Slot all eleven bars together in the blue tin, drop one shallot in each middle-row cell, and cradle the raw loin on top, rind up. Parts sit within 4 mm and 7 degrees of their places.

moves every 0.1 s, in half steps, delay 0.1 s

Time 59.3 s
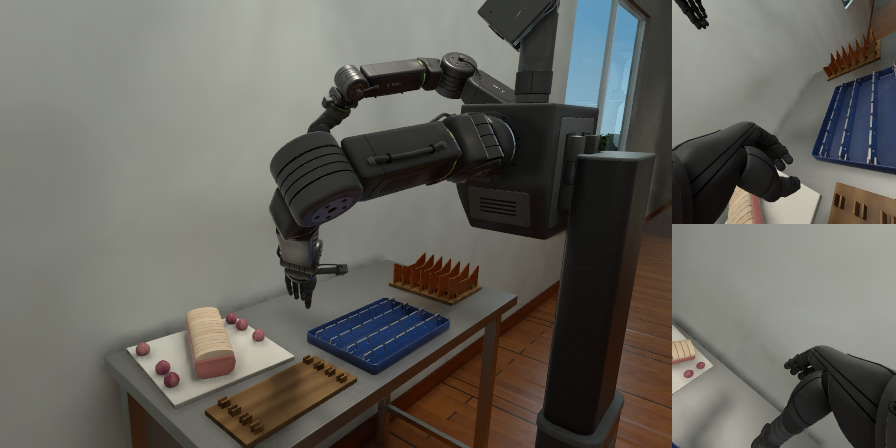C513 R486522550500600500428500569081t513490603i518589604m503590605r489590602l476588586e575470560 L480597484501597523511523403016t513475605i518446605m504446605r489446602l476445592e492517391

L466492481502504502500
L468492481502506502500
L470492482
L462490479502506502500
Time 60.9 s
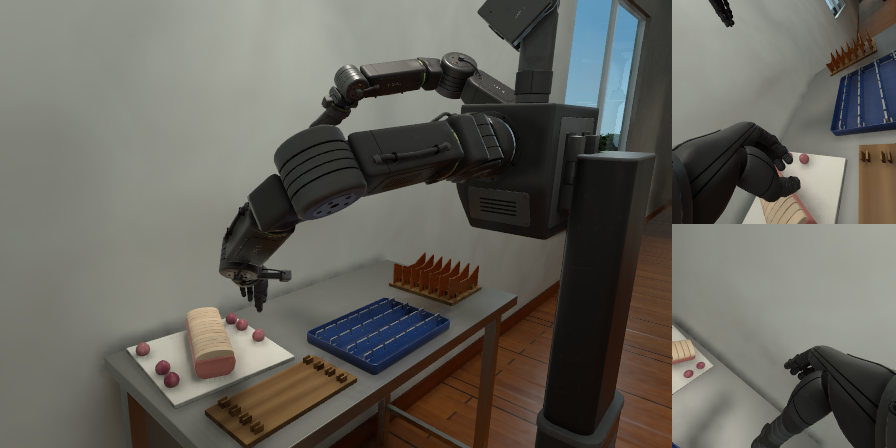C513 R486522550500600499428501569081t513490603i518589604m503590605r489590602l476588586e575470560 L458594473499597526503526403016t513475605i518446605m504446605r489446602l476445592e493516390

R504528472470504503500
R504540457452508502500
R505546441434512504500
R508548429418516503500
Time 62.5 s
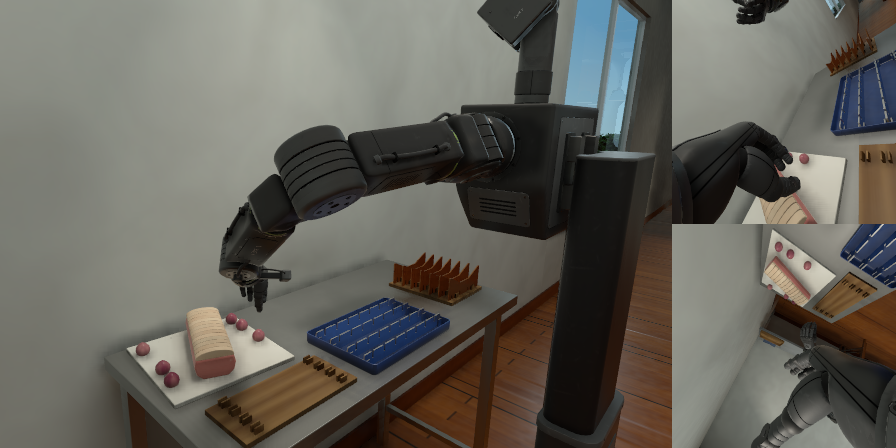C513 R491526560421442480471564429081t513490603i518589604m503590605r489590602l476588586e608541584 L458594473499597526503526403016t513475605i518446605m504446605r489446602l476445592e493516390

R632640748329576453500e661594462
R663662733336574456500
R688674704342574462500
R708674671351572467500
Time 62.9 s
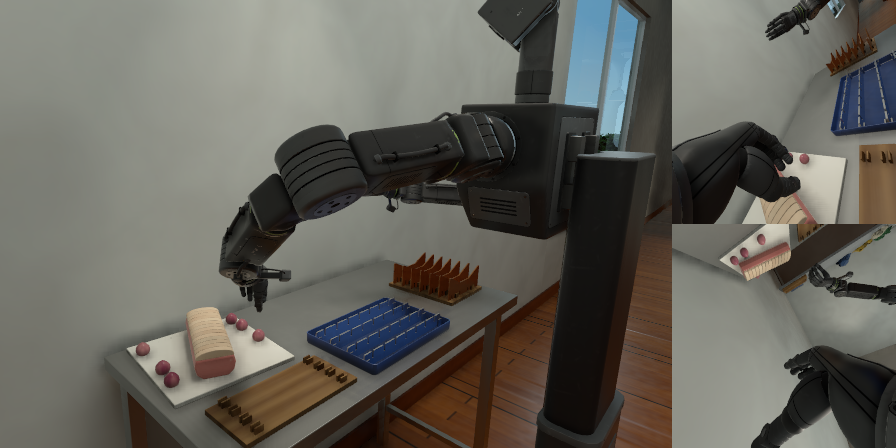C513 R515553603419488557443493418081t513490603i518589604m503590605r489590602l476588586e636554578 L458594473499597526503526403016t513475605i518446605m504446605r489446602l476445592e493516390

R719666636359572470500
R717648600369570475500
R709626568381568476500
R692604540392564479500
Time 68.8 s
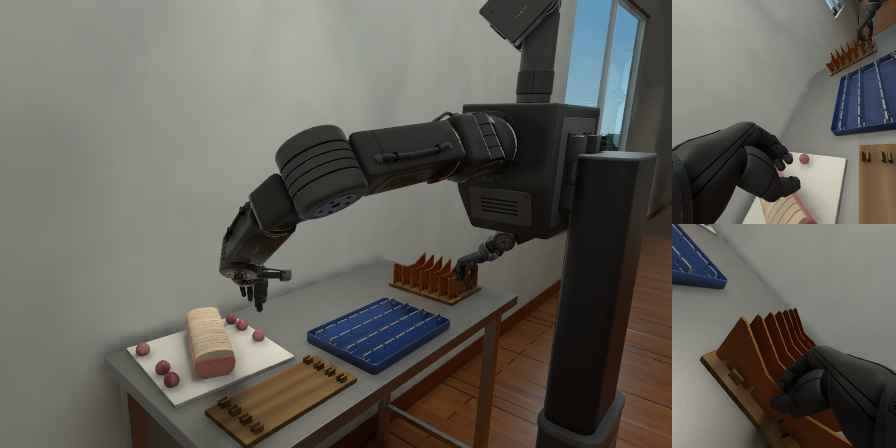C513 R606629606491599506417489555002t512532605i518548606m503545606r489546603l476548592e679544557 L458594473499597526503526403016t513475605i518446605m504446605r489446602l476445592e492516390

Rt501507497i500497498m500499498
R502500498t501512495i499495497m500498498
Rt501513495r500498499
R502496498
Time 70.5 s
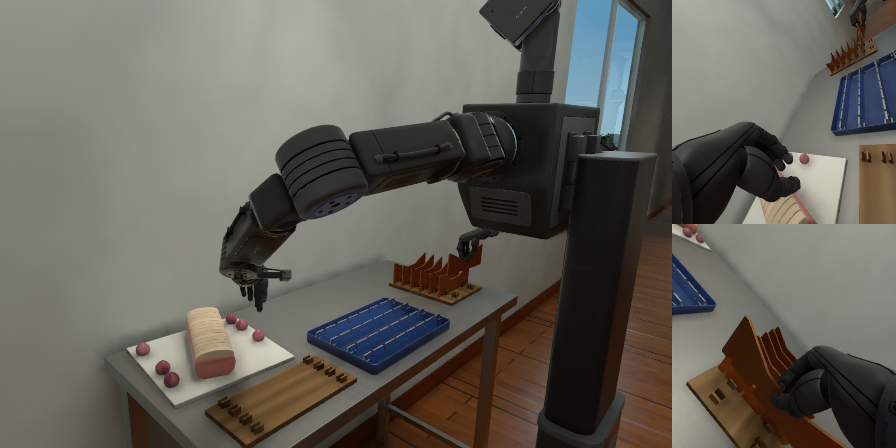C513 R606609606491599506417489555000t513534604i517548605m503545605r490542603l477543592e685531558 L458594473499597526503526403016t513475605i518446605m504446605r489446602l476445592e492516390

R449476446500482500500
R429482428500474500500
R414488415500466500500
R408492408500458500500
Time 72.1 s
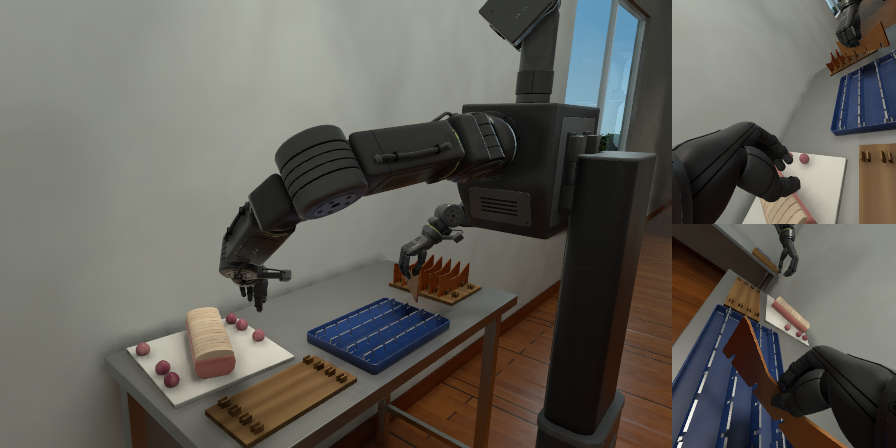C513 R547606549491600497406491466000t513534605i517548605m503545605r489541602l477543592e644565566 L458594473499597526503526403016t513475605i518446605m504446605r489446602l476445592e492516390

R407496404498454502500
R407496406500454502500
R407498406500454502500
R407500406500454500500
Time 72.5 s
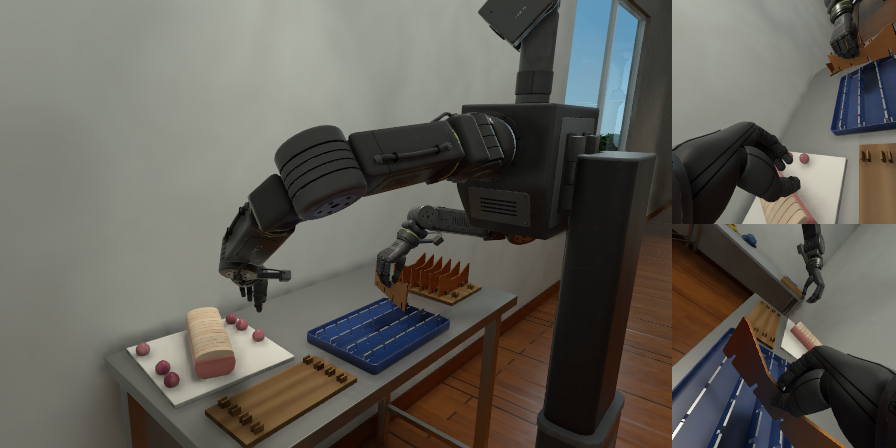C513 R531606532492600494419490442000t513534605i517548605m503545605r489541602l477543592e622571562 L458594473499597526503526403016t513475605i518446605m504446605r489446602l476445592e493516390

R407506406500454500500
R410516407500454500500
R418536417500458502500
R432554430498466502500
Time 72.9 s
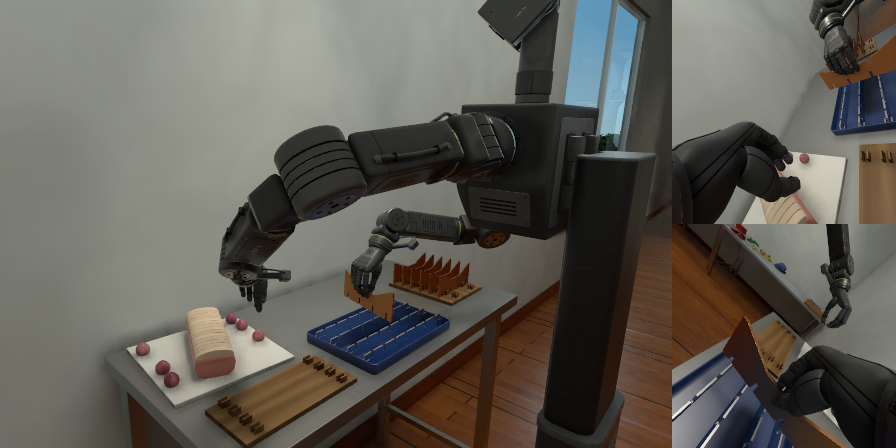C513 R515608516495600493438491422000t513534605i517548605m503545605r489541602l477543592e599571555 L458594473499597526503526403016t513475605i518446605m504446605r489446602l476445592e493516390

R454560452498476502500
R476556474500484502500
R493538491t498510496i500493498m500499500
hold
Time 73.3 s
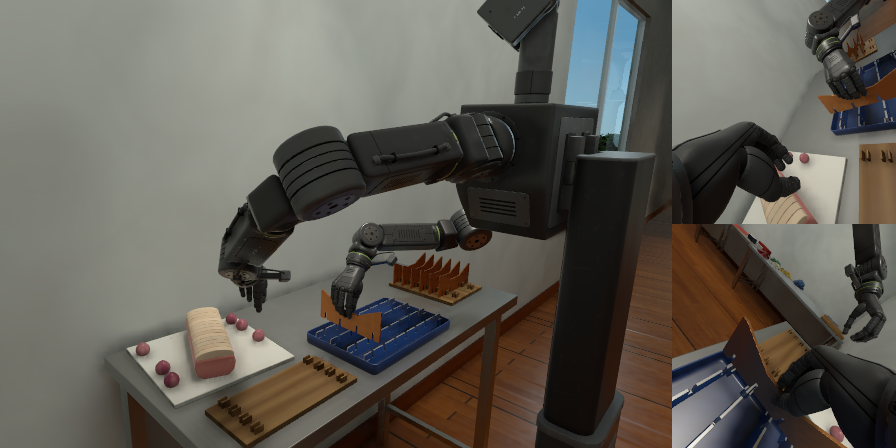C513 R506618508496600492451490414000t512534605i517547605m503545605r489541602l477543592e590571549 L458594473499597526503526403016t513475605i518446605m504446605r489446602l476445592e493516390

hold
hold
hold
R502498500
hold
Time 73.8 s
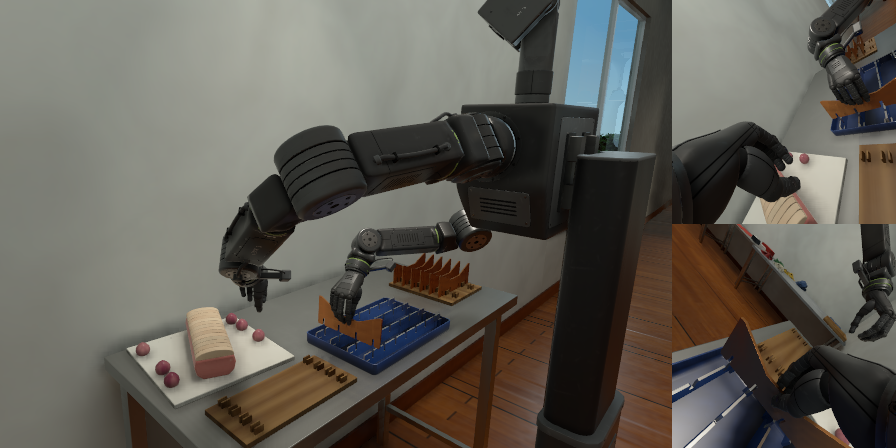C513 R506619508495600492451490413000t512533605i518547605m503545605r489541602l477543592e590571548 L458594473499597526503526403016t513475605i518446605m504446605r489446602l476445592e493516390

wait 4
R502500500500500498500
R502504500500502496500
R502506500502502496500
R502506500503504494500
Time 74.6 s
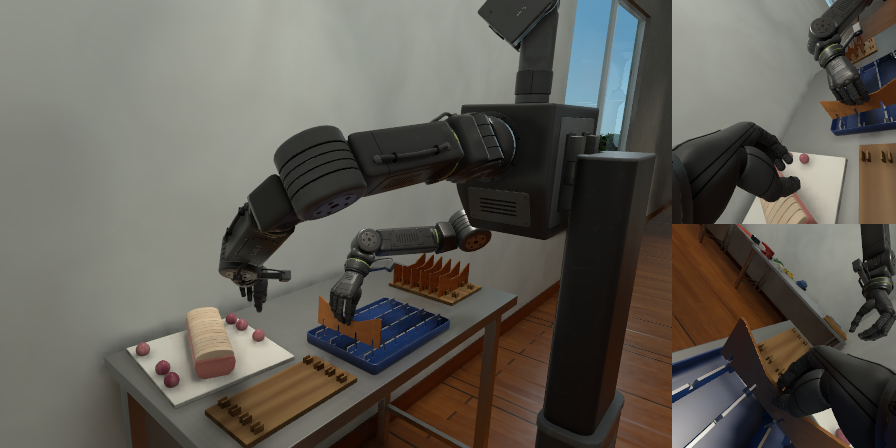C513 R506620508497600492450491414000t512533605i518547605m503545605r489541602l477543592e589571548 L458594473499597526503526403016t513475605i518446605m504446605r489446602l476445592e493516390

R502506500
R502510500
R502516500
R502522500
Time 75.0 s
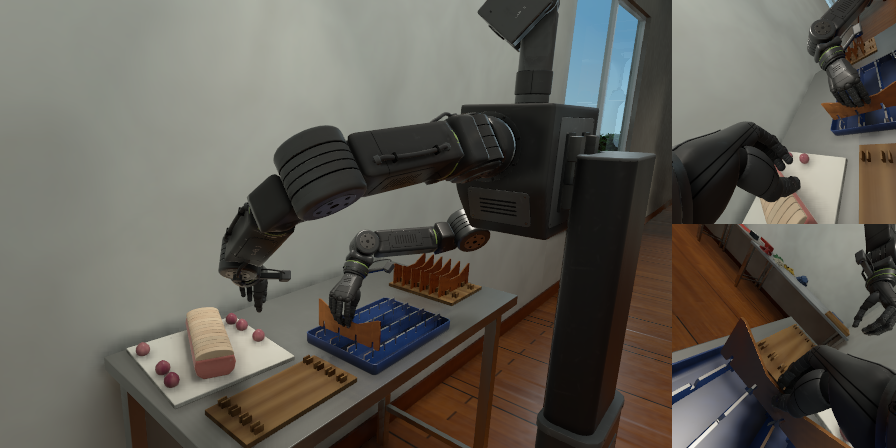C513 R506622508499600493449494414000t512533605i518547605m503545605r489541602l477543592e588571547 L458594473499597526503526403016t513475605i518446605m504446605r489446602l476445592e493516390

R502518500
hold
hold
hold
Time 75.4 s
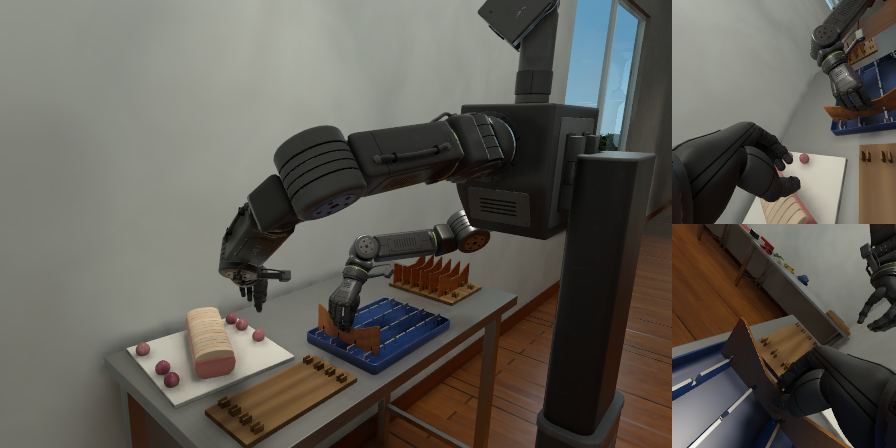C513 R506625508499600493449494414000t512533605i518547605m503545605r489541602l477543592e588571546 L458594473499597526503526403016t513475605i518446605m504446605r489446602l476445592e493516390

hold
hold
R504498502
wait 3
R504510502
R504524502
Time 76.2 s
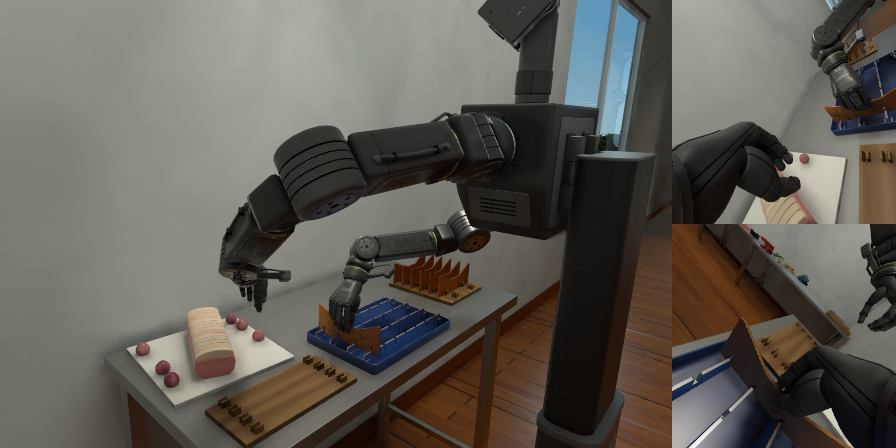C513 R506625508499600493449494414000t512533605i518547605m503545605r489541602l477543592e588571546 L458594473499597526503526403016t513475605i518446605m504446605r489446602l476445592e493516390

R504534500502502500500
R502534500
R504524498
R504512500t500508497i500495498
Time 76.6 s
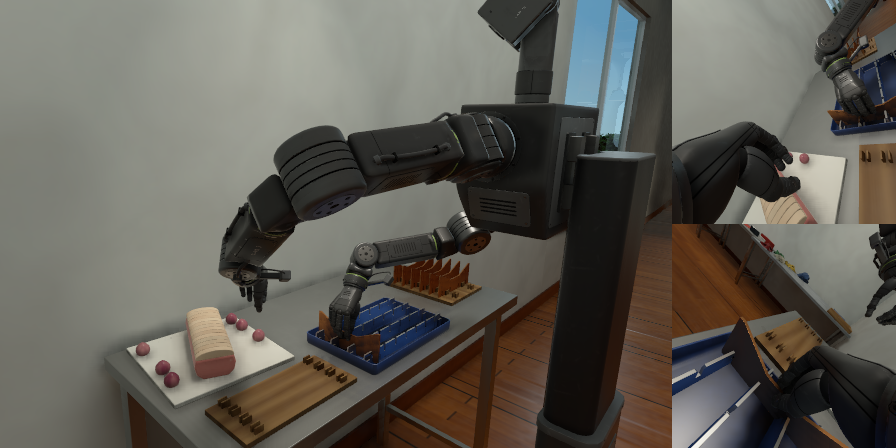C513 R506631508499600494448494415000t512533605i518547605m503545605r489542602l477543592e588572544 L458594473499597526503526403016t513475605i518446605m504446605r489446602l476445592e493516390

R504502500500500500500t500503499i500498499m500499500r500499500
Rt500499500i500501500m500501500r500501500l500501500
Rt500499500i500501500m500502500r500502500l500502500
Rt500498500i500502500m500503500r500503500l500503500
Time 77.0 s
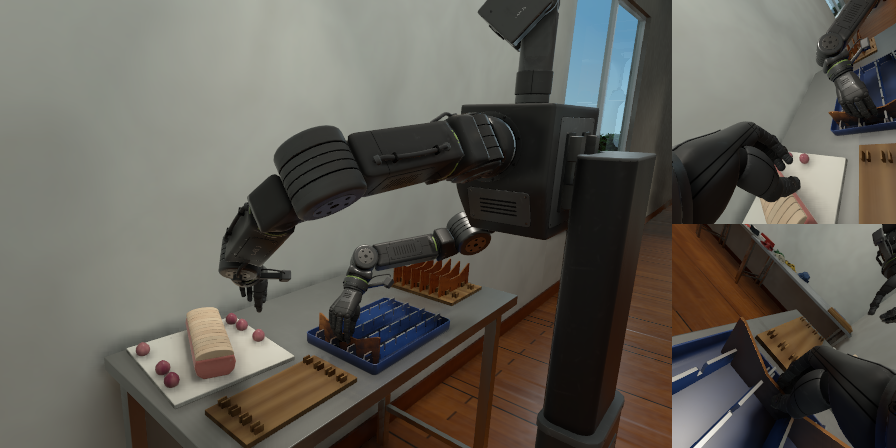C513 R506631508499600494448494415003t512532605i518548605m503546606r489543602l477543592e588572544 L458594473499597526503526403016t513475605i518446605m504446605r489446602l476445592e493516390

Rt500498500i500502500m500503500r500503500l500503500
Rt500494500i500506500m500506500r500507500l500506500
Rt500494500m500506500r501507499l500508500
Ri500503500r500508500
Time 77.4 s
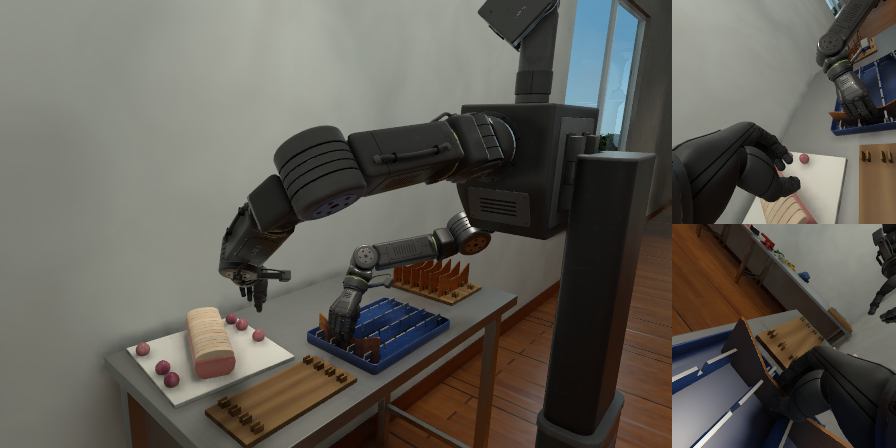C513 R506631508499600494448495415012t512527605i518553605m503551605r489549602l477549592e588572544 L458594473499597526503526403016t513475605i518446605m504446605r489446602l476445592e493516390

Rl500506500
Rl500504500
hold
hold
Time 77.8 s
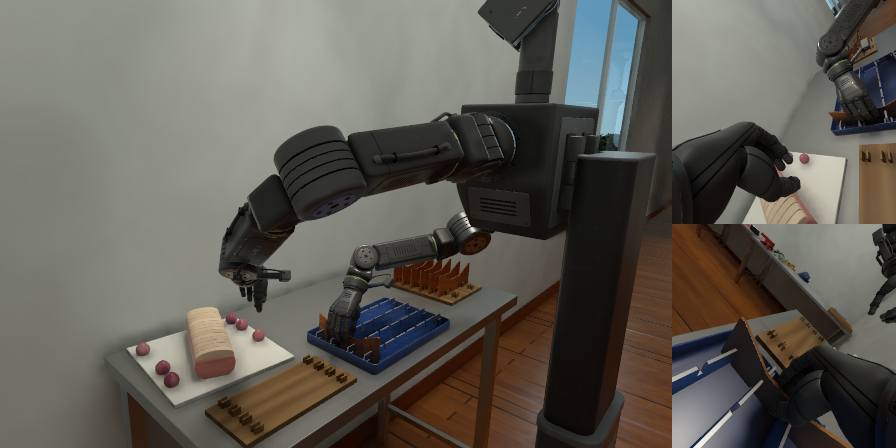C513 R506631508499600494448495415016t512525605i518554605m503554606r489554602l477556592e588572544 L458594473499597526503526403016t513475605i518446605m504446605r489446602l476445592e493516390

hold
R506476503500502500500
R511450509500508500500
R527426528500514500500
R546416548500522502500
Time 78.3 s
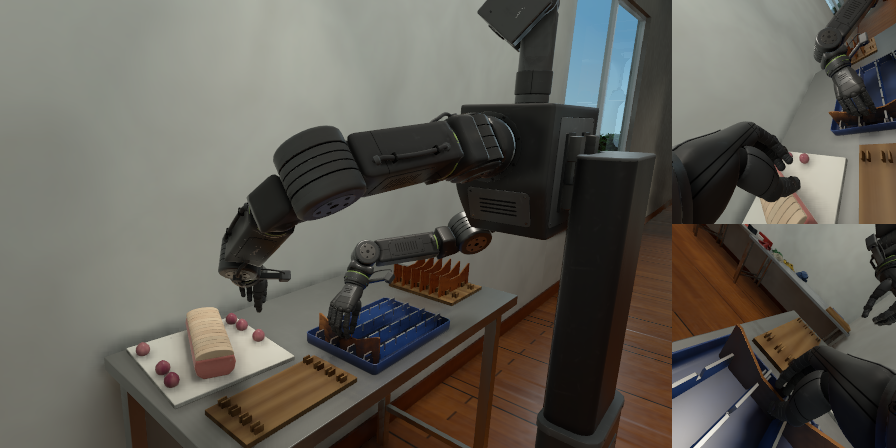C513 R507625509499600494445495417016t512525605i518554605m503554606r489554602l477556592e591572547 L458594473499597526503526403016t513475605i518446605m504446605r489446602l476445592e493516390

R567428573500530502500
R582446587500538502500
R591468597500544500500
R595482600500546500500
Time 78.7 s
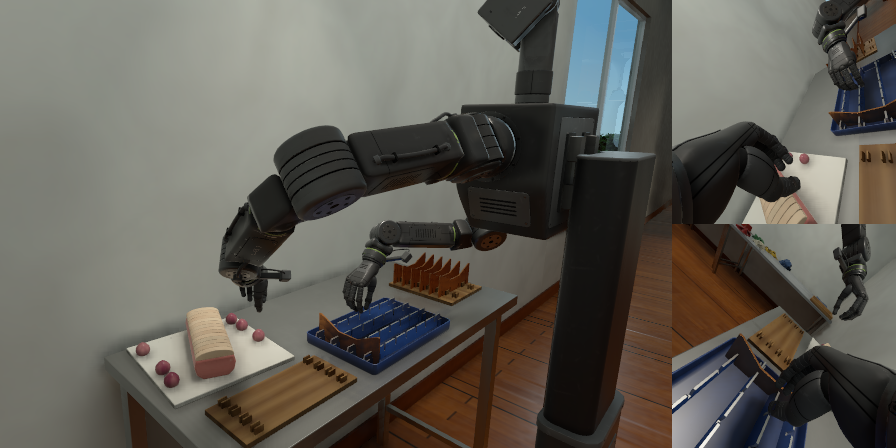C513 R519614523497600495429494430016t512525605i518554605m503554606r489554602l477556592e608573558 L458594473499597526503526403016t513475605i518446605m504446605r489446602l476445592e493516390

R595494602500548500500
R595498604500548502500
R595500604500548502500
R597500604500548502500
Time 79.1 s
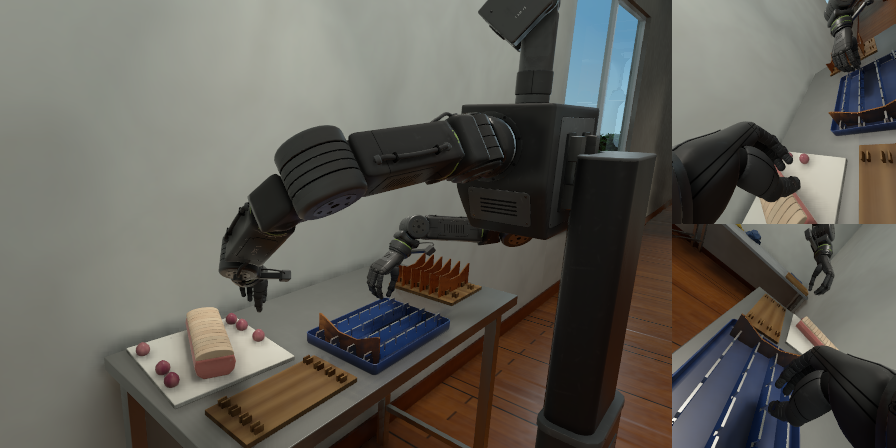C513 R535613541494600496412493452016t512525605i518554605m503554606r489554602l477556592e631570563 L458594473499597526503526403016t513475605i518446605m504446605r489446602l476445592e493516390

R597500602500548500500
R595500602502546502500
R593500602502546502500
R593500602502546502500
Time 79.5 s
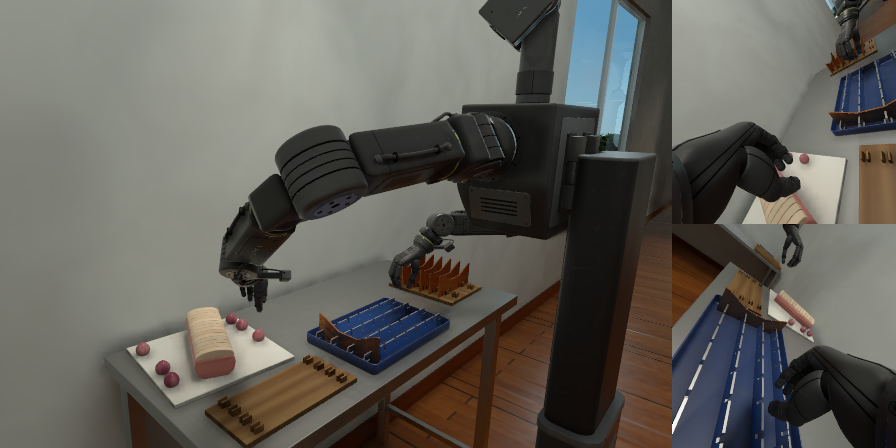C513 R551613558492600498403492479016t512525605i518554605m503554606r489554602l477556592e650563565 L458594473499597526503526403016t513475605i518446605m504446605r489446602l476445592e492516390

R595500602500548502500
R595500600500548500500
R595500600500548500500
R593500600502546500500e564444492
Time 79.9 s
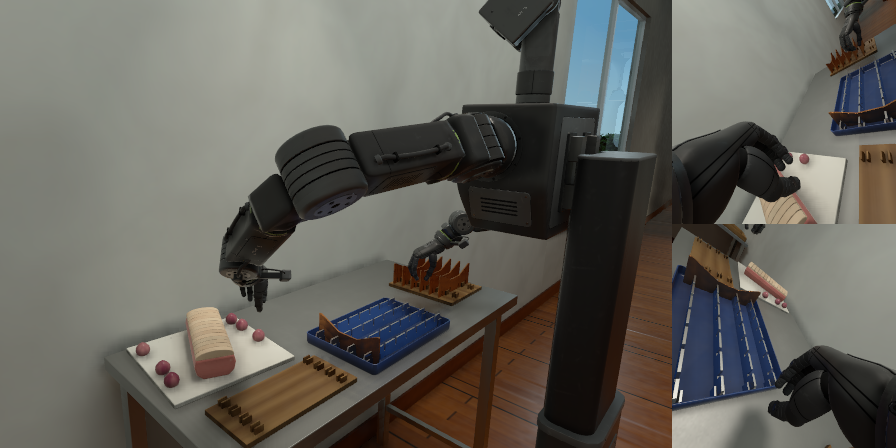C513 R567613576491600500401491507016t512525605i518554605m503554606r489554602l477556592e665552566 L458594473499597526503526403016t513475605i518446605m504446605r489446602l476445592e492516390

R593500602502546502500
R593500602502546502500
R593504602502546502500
R593506600502544502500
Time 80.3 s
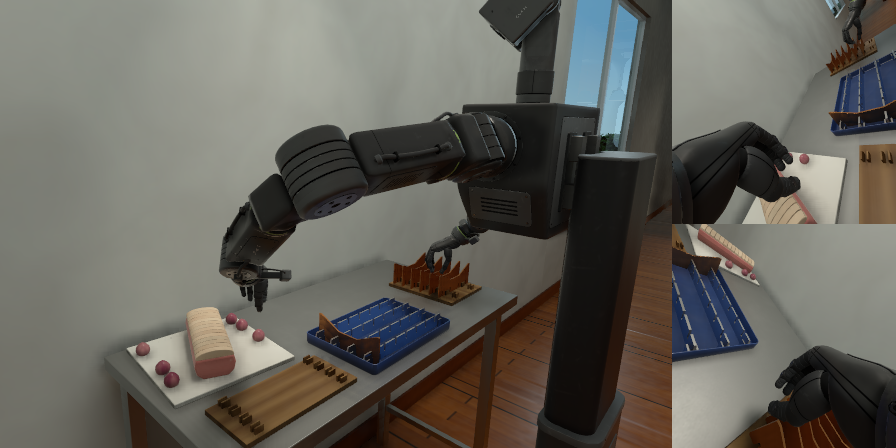C513 R582613594491600503406490533016t512525605i518554605m503554606r489554602l477556592e674542565 L458594473499597526503526403016t513475605i518446605m504446605r489446602l476445592e492516390

R591516597502540500500
R584524591502532500500
R566536571500524500500
R544540546500516500500
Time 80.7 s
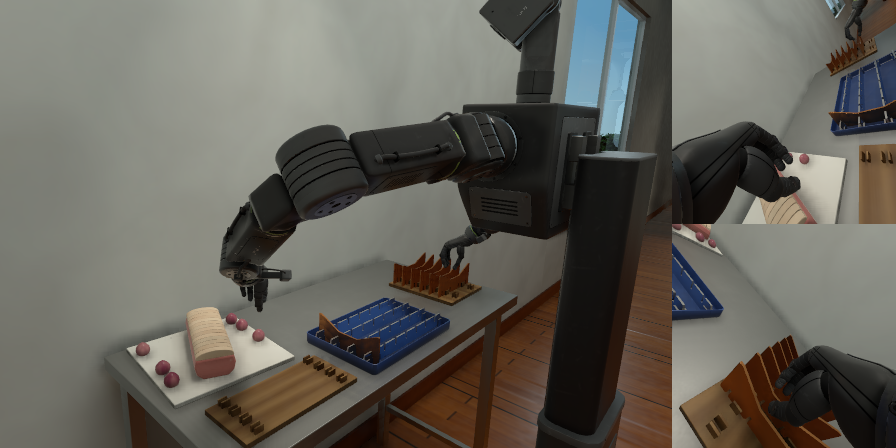C513 R596617609491599505415489551016t512525605i518554605m503554606r489554602l477556592e676538565 L458594473499597526503526403016t513475605i518446605m504446605r489446602l476445592e492516390

R524532522
hold
hold
hold
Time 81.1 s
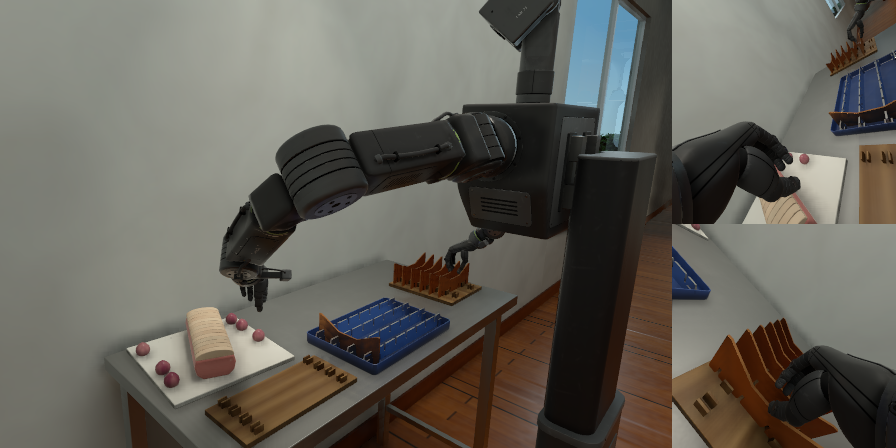C513 R599621612491599505417489555016t512525605i518554605m503554606r489554602l477556592e676540564 L458594473499597526503526403016t513475605i518446605m504446605r489446602l476445592e492516390

hold
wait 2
R500500498
hold
hold
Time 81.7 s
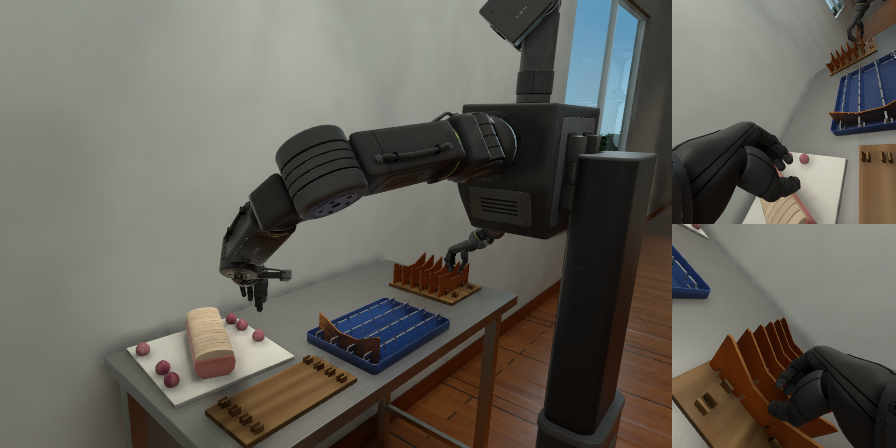C513 R599621612491599506417489555016t512525605i518554605m503554606r489554602l477556592e676540564 L458594473499597526503526403016t513475605i518446605m504446605r489446602l476445592e492516390

hold
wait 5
R502514498
R502530498
R502542498
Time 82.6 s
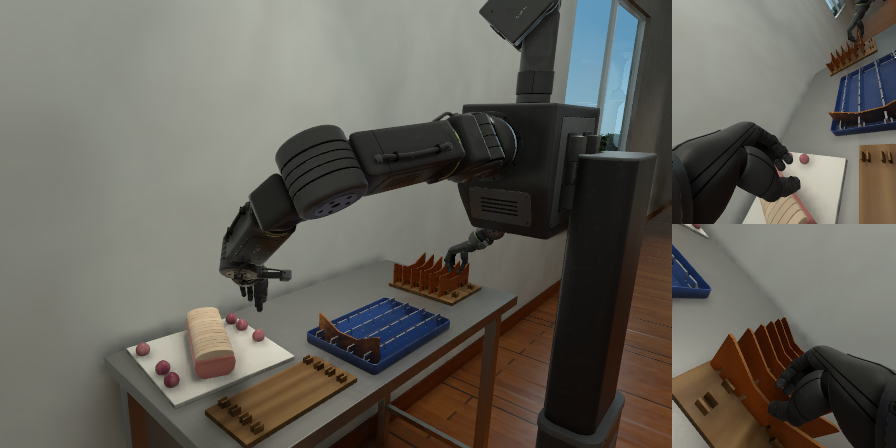C513 R599623612491599505417490555016t512525605i518554605m503554606r489554602l477556592e675541564 L458594473499597526503526403016t513475605i518446605m504446605r489446602l476445592e492516390

R502542500
R502528500
hold
hold
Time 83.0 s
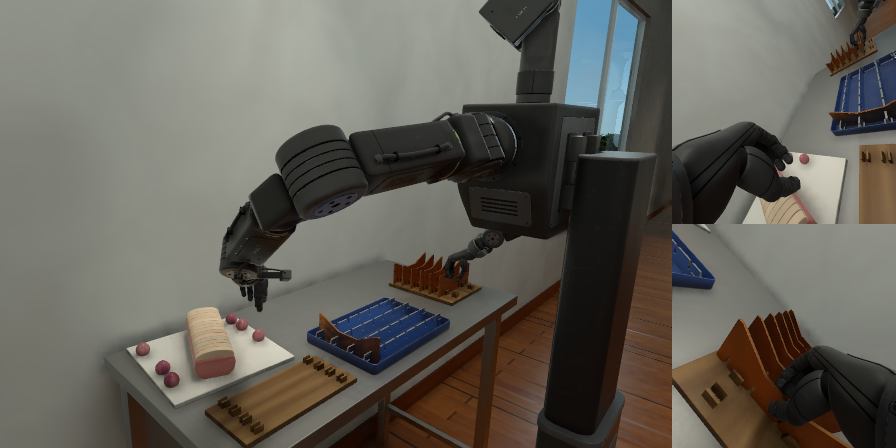C513 R599629612491599505417489555016t512525605i518554605m503554606r489554602l477556592e673545564 L458594473499597526503526403016t513475605i518446605m504446605r489446602l476445592e492516390

Rt500504500i500497500m500496500r500497500l500497500
Rt500506500i500495500m500494500r500494500l500495500
R500500498i500495500l500495500
Rt500506500i500494500m500494500r500494500l500494500
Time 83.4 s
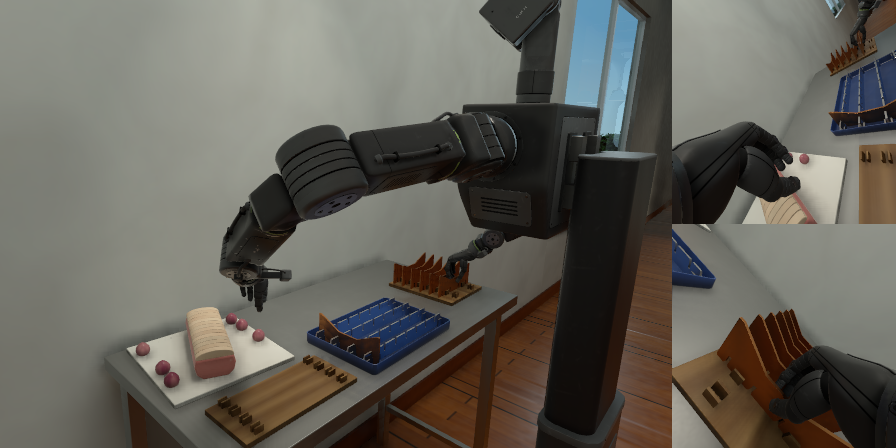C513 R599629612491599506417489555007t512530605i518550606m503549606r489549602l477552592e673545563 L458594473499597526503526403016t513475605i518446605m504446605r489446602l476445592e492516390

Rt500505500i500494500m500494500r500494500l500494500
Rt500505500i500494500m500494500r500494500l500494500
Rt500503499i500498499m500499499r501494500l500494500
Rt501508497i499496498m501499499
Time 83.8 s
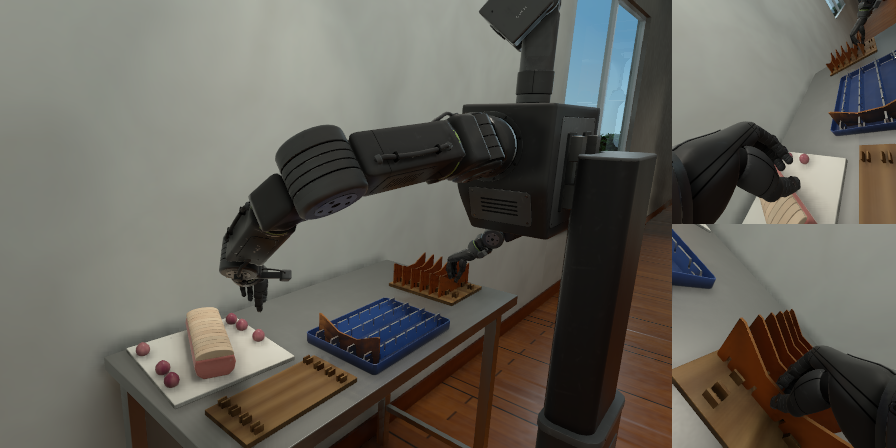C513 R599629612491599506417489555001t512532606i518546606m503544606r489542603l477545592e673545563 L458594473499597526503526403016t513475605i518446605m504446605r489446602l476445592e492516390

Rt501512495i499495497m501499498
Rr500498499
R502494500t501512496i500493498m500497499r500497498l500498500
R502478500
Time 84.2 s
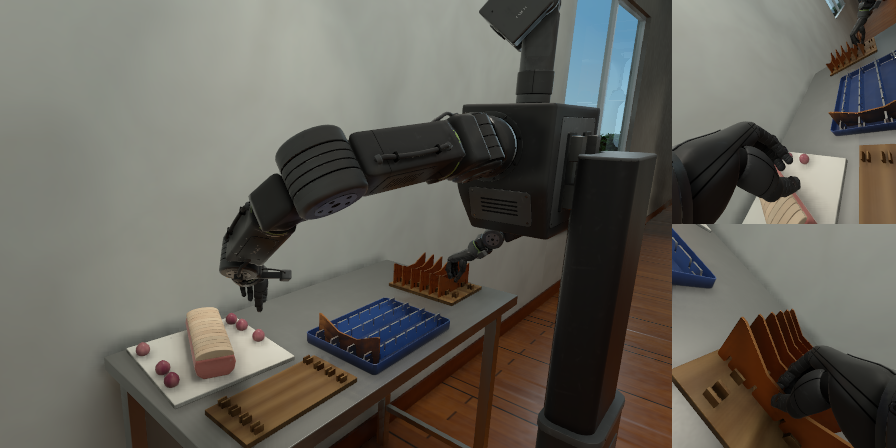C513 R599629612491599505417490554000t513533604i517547606m504545605r489542603l477542592e673545563 L458594473499597526503526403016t513475605i518446605m504446605r489446602l476445592e492516390

R502456500
R502428500
R502408498
R502408498
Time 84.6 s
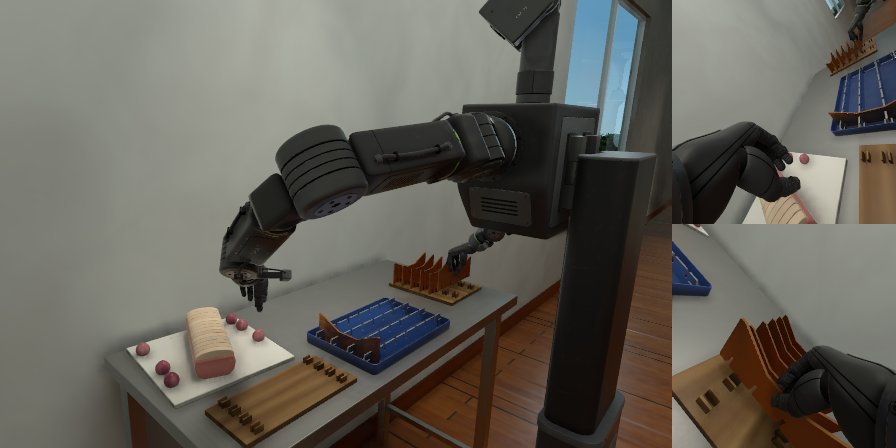C513 R599619612491599506417489555000t513533605i518546606m503544606r489541602l477541592e676538564 L458594473499597526503526403016t513475605i518446605m504446605r489446602l476445592e492516390

R500422496
R500452498500500500500
R500476498
hold
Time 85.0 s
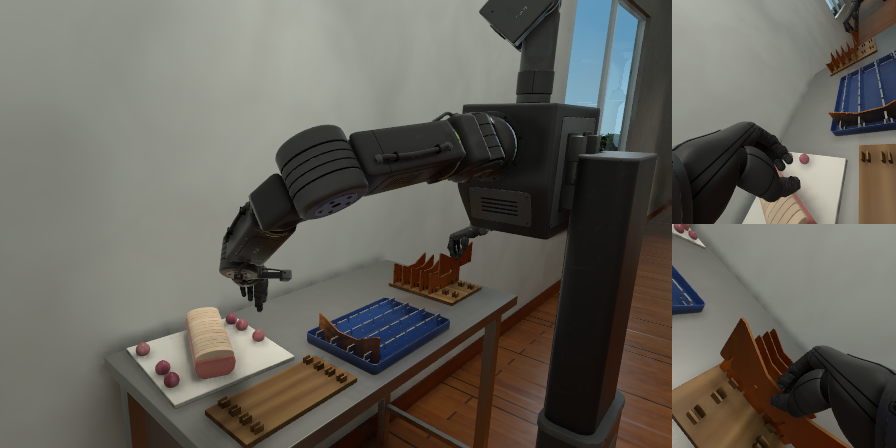C513 R599609612491599506417489555000t513533605i518546606m503544606r489541602l477541592e679530566 L458594473499597526503526403016t513475605i518446605m504446605r489446602l476445592e492516390

hold
hold
R489488485500496500500
R473480466500490500500
R451476442500478500500
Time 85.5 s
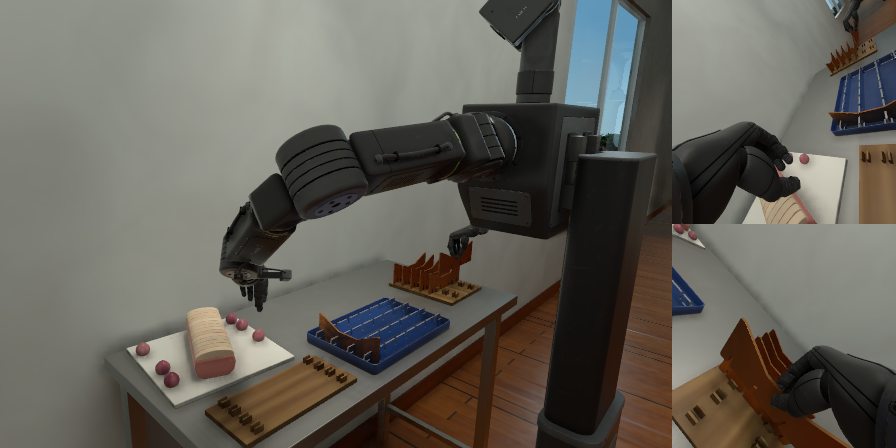C513 R598608611491599505416490554000t513533605i518546606m503544606r489541602l477541592e679529566 L458594473499597526503526403016t513475605i518446605m504446605r489446602l476445592e492516390

R433482422500468500500
R420488407500458500500e479524512
R415492401498454500500e473540510
R413494397498452500500
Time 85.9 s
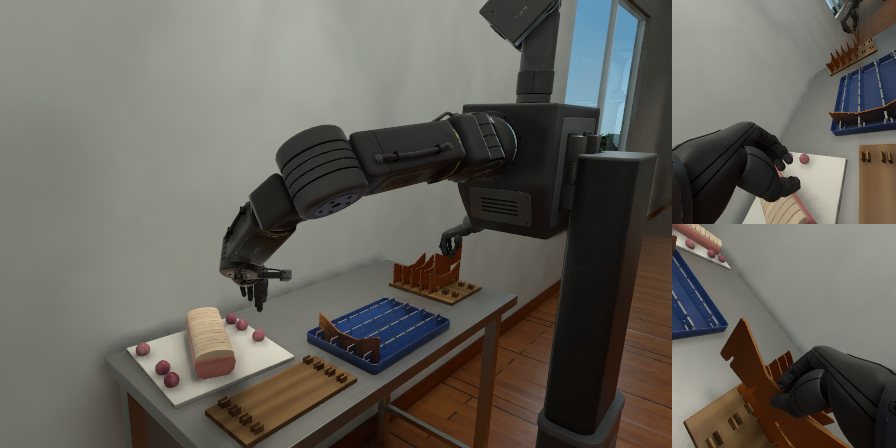C513 R587606598491599504408490537000t513533605i518546606m503544606r489541602l477541592e676533568 L458594473499597526503526403016t513475605i518446605m504446605r489446602l476445592e492516390

R413496397498450500500
R411498397498450500500
R411498397498450500500t499512496i499492497r501499500
R411498397498450500500
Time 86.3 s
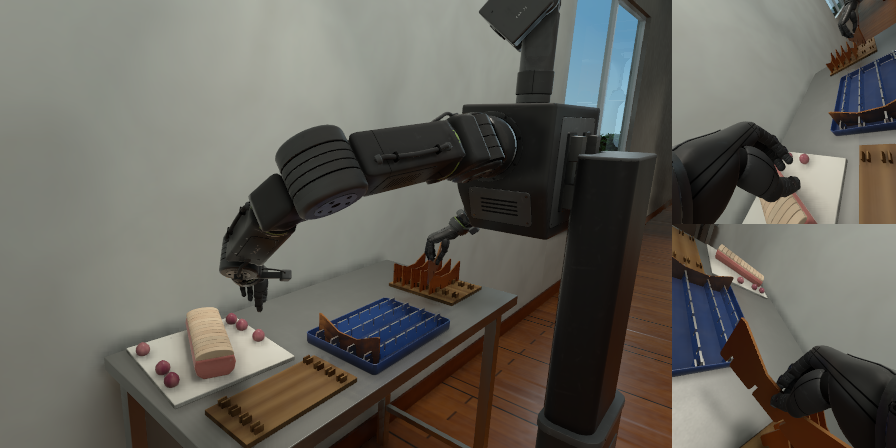C513 R572605581491600501401491510000t513533605i518546606m503544606r489541602l477541592e668545568 L458594473499597526503526403016t513475605i518446605m504446605r489446602l476445592e492516390

R411498397498450500500
R413498397498450500500
R413498399498452500500
R413496399498452500500
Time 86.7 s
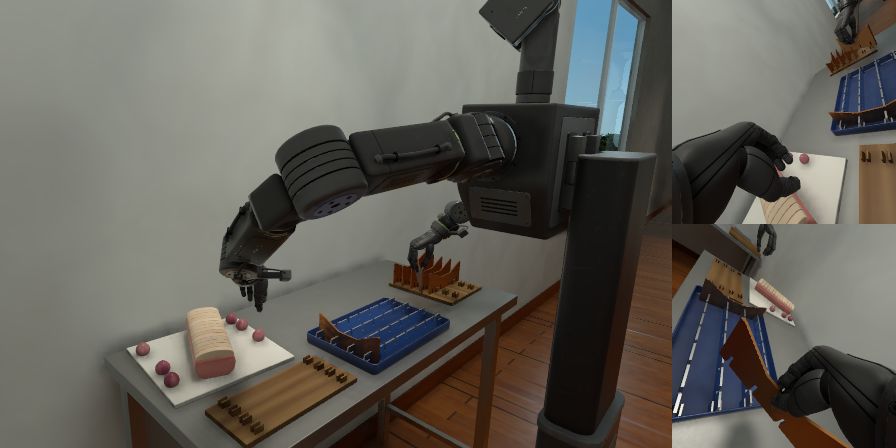C513 R556605564492600497402491481000t513533605i517546606m503544606r490541603l477541592e654557568 L458594473499597526503526403016t513475605i518446605m504446605r489446602l476445592e492516390

R413496399498452500500
R413496399498452500500
R413498399498452500500
R413498399498452500500
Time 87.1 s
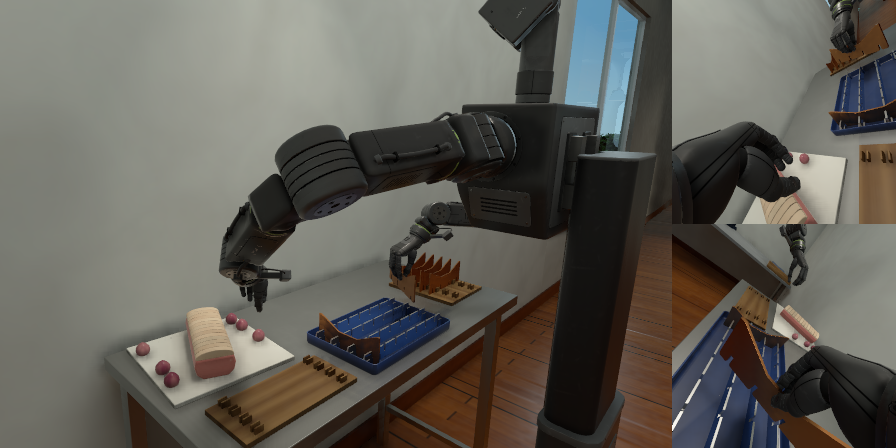C513 R541605546494600494411492454000t512533605i517546606m503544606r490541603l477541592e635566567 L458594473499597526503526403016t513475605i518446605m504446605r489446602l476445592e493516390

R413500401500452500500
R415506401500452500500
R417516403498452500500
R424536410498454500500
